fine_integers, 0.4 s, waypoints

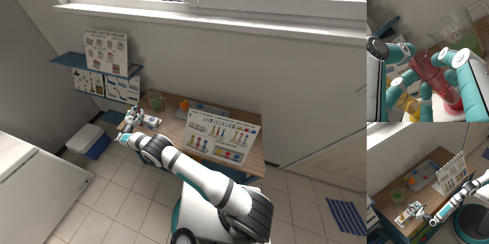R 581 637 148, 100 0 -2, -2 1 -100, 51, tips 0 -39 147, 21 -8 147, 21 23 148, -20 23 148, -20 -8 146. Base. Camera 15 203 818, 61 10 -79, 16 -99 0
58057,63663,14765,-12163,12262,-11982,5140,0,-3901,14664,2073,-776,14661,2102,2321,14791,-2033,2311,14841,-1984,-804,14636,0,0,0

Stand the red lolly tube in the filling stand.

58067,63600,14788,-12184,12289,-11969,6425,0,-3908,14667,2875,-1055,14560,2752,3226,14791,-2684,3271,14845,-2789,-1080,14536,-6,14,1
